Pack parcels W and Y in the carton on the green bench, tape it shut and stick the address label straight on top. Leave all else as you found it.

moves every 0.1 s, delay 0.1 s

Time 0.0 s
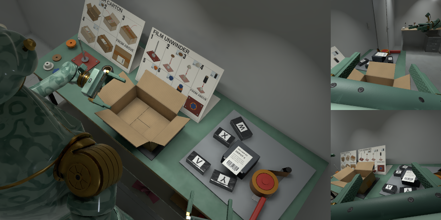C557 R542744334522507597597504478110e463715265 L460744435589506456456529415110e356735412

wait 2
R500499500 L500499500
Re499502499 Le499503501
Re499504498 Le498506501
Re498505497 Le498508501
Re499506497 Le498508502
Re498507497 Le497509503
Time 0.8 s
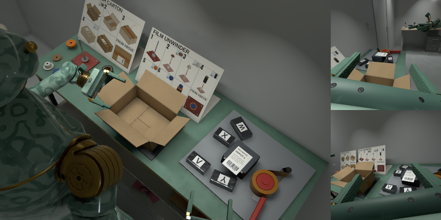C557 R542744334522507597597504478110e463717264 L460744435589506456456529415110e356737412

Re498508496 Le497511503
Re498508496 Le497512503
Re498509496 Le497513504
Re498510496 Le497515505
Re498512495 L500499500e497516505
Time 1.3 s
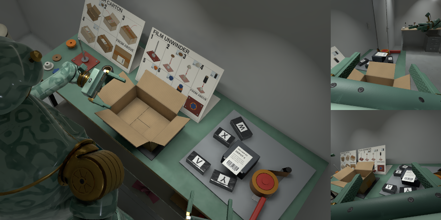C557 R542744334522507597597504478110e462721262 L460744435589506456456529415110e354743414

R500499500e499512495 Le497517506
Re499513495 Le498518507
Re499513495 Le498518507
Re499513495 Le498518508
Re499513496 L500499500e498518509
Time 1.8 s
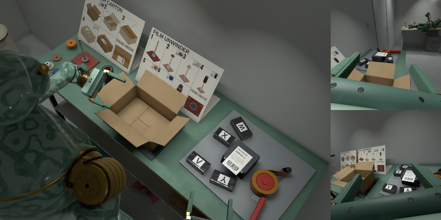C557 R542744334522507597597504478110e461727260 L460744435589507456456529415110e353752417

Re500514496 L500499500e499518509
Re500513496 Le499518509
Re500513496 Le499518510
Re500514497 Le500517510
Re500514497 Le500517510
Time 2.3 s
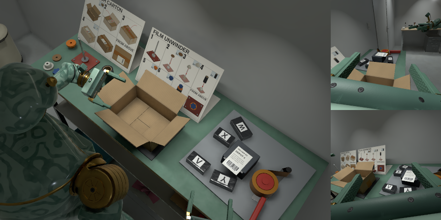C557 R541744334522507597597504478110e461734257 L460744435589507456456529415110e352762422

Re501513497 Le500517511
Re501513497 Le501517512
Re501514498 Le501517512
Re501514498 Le502517512
Re501514498 Le502517513
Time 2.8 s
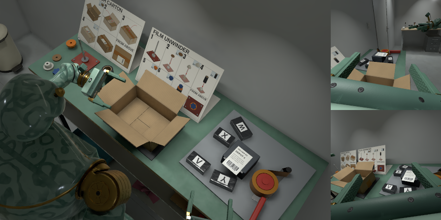C557 R541744334522507597597504478110e461741256 L460744434589507455456529415110e352771428

Re502514499 L500499500e503516514
Re502514499 Le503516513
R500500501e502513499 Le504515513
Re502512499 Le504515514
Re502513500 Le504515514
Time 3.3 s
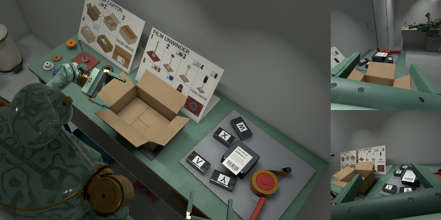C557 R541744334522507597597504478110e462747255 L460744434589507455455529415110e354779435

Re502513500 Le504514514
Re502511500 L500499500500500499500e504511512
R500500500e502509500 L500500500e503509510
Re501508501 Le503508508
Re501507501 L500500500e503506507
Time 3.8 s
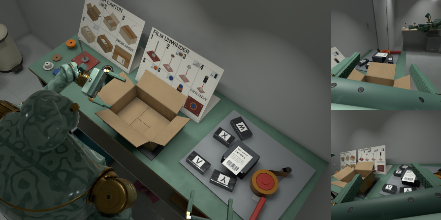C557 R541744334522507597597504478110e463753255 L460744435589506455456529415110e356785442

Re501505501 Le502505506
hold
Re501504500 L500501500e501504503
R500501500 Le501503502
R500501500
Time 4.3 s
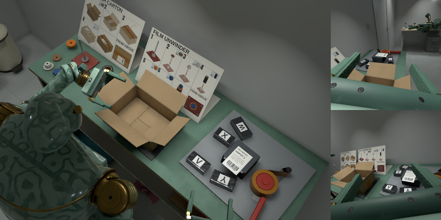C557 R541744334522507597597504478110e464755255 L460744435589506455456529415110e357788445

hold
hold
hold
B499496504
B499489511
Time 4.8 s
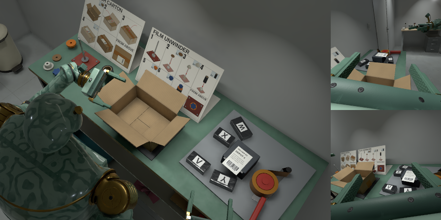C557 R541744334522507597597504478110e464756255 L460744435589506455456529415110e358788446

B498481520
B497474528
B496467535
B496462540
B496458544
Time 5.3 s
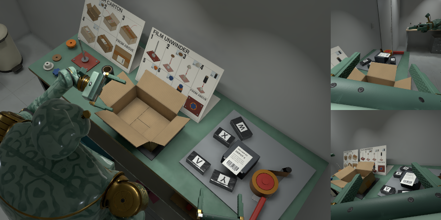C557 R551744338514507599599504486110e480756252 L461744431593506463463529412110e359788434

R501500500 B495455547
B495454548
B496455547
B496458544
B496462539
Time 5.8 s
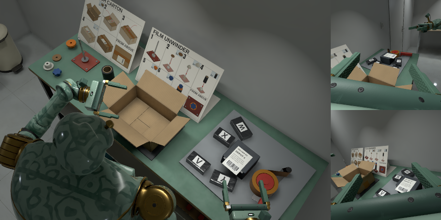C557 R569744347497506600600504503110e514756251 L466744424598506479478529407110e364788410

B496467534
B497475526
B498482519
B499491510
hold
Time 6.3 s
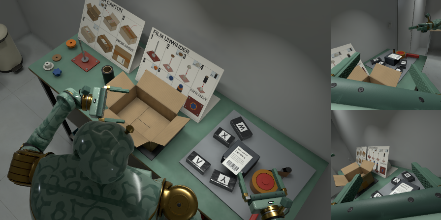C557 R581744355486506599599504514110e536756253 L469744420599506490489529405110e369788394

hold
hold
hold
hold
hold
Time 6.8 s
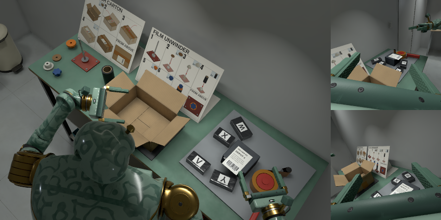C557 R582744356485507599599504515110e537756254 L469744420599506490489529405110e370788393

hold
hold
L500499502502499500500
L500498506505497499500
L500497511508495499500e498498501
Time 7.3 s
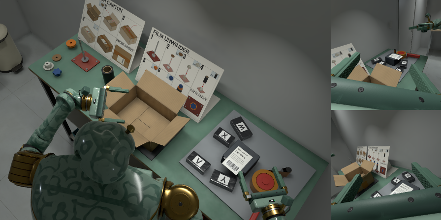C557 R581744356485507599599504514110e537756254 L469744420599506491489530405110e370788394

L500496515510493499500e495496503
L499495519514491499500e495496503
L498493523518489499500e496496503
L496490526521487499500e495495503
L494486528524486498500e494495503
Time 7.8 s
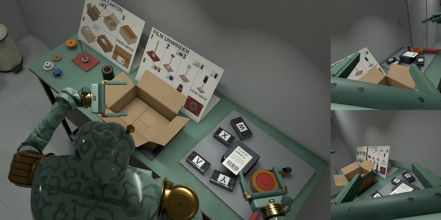C557 R581744356485507599599504514110e537756254 L469742429600504506503551414110e368786395

L492482529529484499500e494494503
L490478530533483500500e494494504
L487474528537482500500e493493504
L485469525540481501500e493493504
L483464521543480502500e493492504
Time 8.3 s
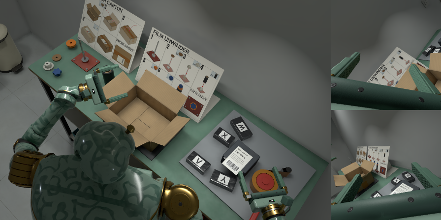C557 R581744356485507599599504514110e537756254 L464731446593488536525590465110e364782398

L482460514547479503500e493491504
L481458506550479505500e492491503
L482456497553479506500e493491503
L485457488555479507500e493490504
L488460478558478508500e492490504
